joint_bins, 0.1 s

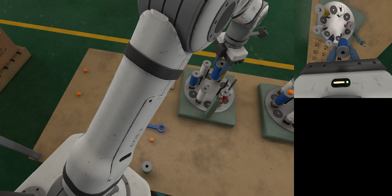R joints 7 36 88 0 57 31, 648 -68 1086, -1 0 -100, -61 -79 0, 39. Torso joints 611. Base. Camera 130 -116 1605, 40 31 -86, 60 -80 -1

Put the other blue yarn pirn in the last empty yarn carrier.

132 142 107 129 135 125 68 128 128 128 128
